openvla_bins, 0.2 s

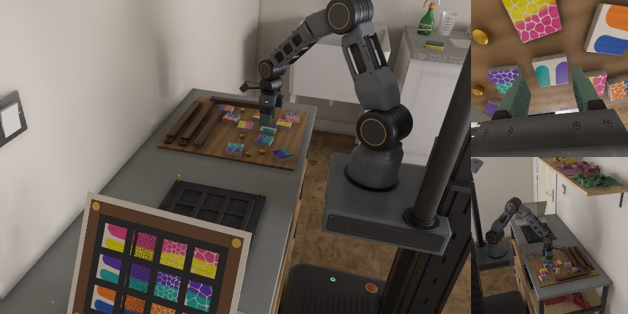R 114 -136 1471, -4 84 54, 31 -50 81, 62. Base. Camera 737, 4 -84 -54

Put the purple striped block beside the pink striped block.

129 127 130 127 130 127 168 128 128 128
